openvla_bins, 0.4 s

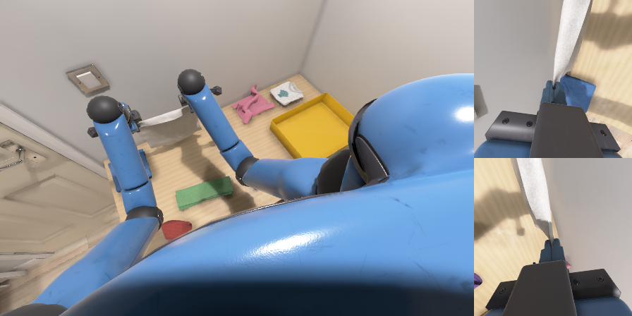R -179 -217 734, -22 -2 98, -37 -92 -10, 5. L -389 -128 689, -22 -2 98, 37 92 10, 5. Base. Camera 851, 0 -45 -89

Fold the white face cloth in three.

128 128 128 128 128 128 16 128 128 128 128 128 128 15 128 128 128
